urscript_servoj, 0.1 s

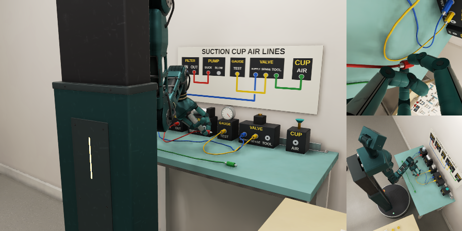R joints -14 -2 124 -2 -111 99, 386 -29 75, 20 -63 -75, -7 -77 63, 24, tips 0 30 107, 14 8 151, -14 8 151. Torso joints 639. Base. Camera -672 -518 376, 84 50 -20, 51 -86 0
servoj([-0.2397, -0.0323, 2.1721, -0.0375, -1.9442, 1.7222])
rq_move(214)
set_thumb([0.000, 0.030, 0.107])
set_index([0.014, 0.008, 0.151])
set_middle([-0.014, 0.008, 0.151])
set_torso([0.639])
set_base([0.000, 0.000, 0.0000])

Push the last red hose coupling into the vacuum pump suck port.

servoj([-0.2987, -0.0216, 2.1690, -0.0341, -1.9457, 1.5614])
rq_move(239)
set_thumb([0.000, 0.029, 0.106])
set_index([0.005, 0.002, 0.146])
set_middle([-0.005, 0.002, 0.146])
set_base([0.000, 0.000, -0.0002])
